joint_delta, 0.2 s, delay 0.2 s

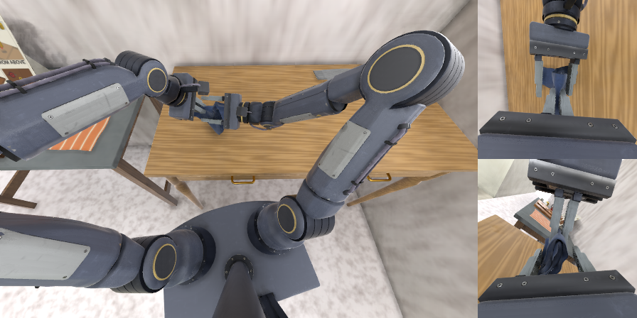R joints 4 22 7 123 101 52 159, 466 -14 938, 45 89 -9, 62 -24 75, 60. L joints -11 14 26 102 -21 45 -73, 448 -3 963, 38 -40 -83, -78 34 -52, 7. Torso joints 348. Base. Camera 35 -17 1344, 46 -12 -88, -26 -97 0

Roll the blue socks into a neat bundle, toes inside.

R500500500500500500496440 L500500500500500499500499 B500500500
